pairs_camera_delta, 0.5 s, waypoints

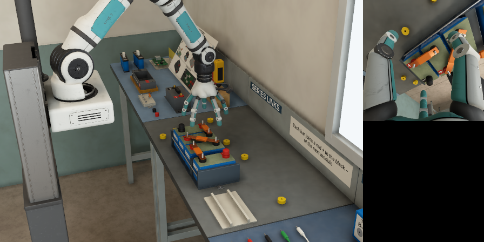R 94 -24 1963, 3 90 44, -95 17 -26, 158, tips 0 -88 147, 83 -27 147, 52 71 147, -52 71 147, -83 -28 147. Base. Camera 1858, -3 -90 -44

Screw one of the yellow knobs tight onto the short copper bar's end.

position x=+5 y=-30 z=+39 rotation rx=-0.5 ry=+0.3 rz=+0.5 grip=-33 thumb thumb_x=+0 thumb_y=+17 thumb_z=+0 index index_x=-19 index_y=+6 index_z=-1 middle middle_x=-12 middle_y=-16 middle_z=+0 ring ring_x=+12 ring_y=-16 ring_z=+0 little little_x=+19 little_y=+6 little_z=+0 | base forward=+0 left=+0 turn_left=+0.0
